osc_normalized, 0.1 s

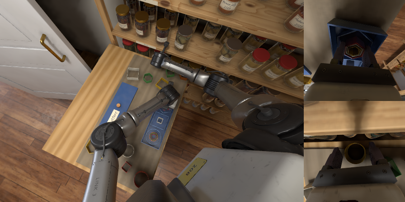R 551 -436 50, 31 -48 -82, -84 -54 0, 72. L 305 -245 53, 0 1 -100, -90 -43 0, 47. Base. Camera 198 -35 795, 23 -21 -95, -67 -74 0

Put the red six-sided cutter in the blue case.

[0.000, 0.000, 0.000, 0.000, 0.000, 0.000, -0.53, -0.002, -0.002, -0.006, 0.000, 0.000, 0.000, 0.28, 0.000, 0.000, 0.000]
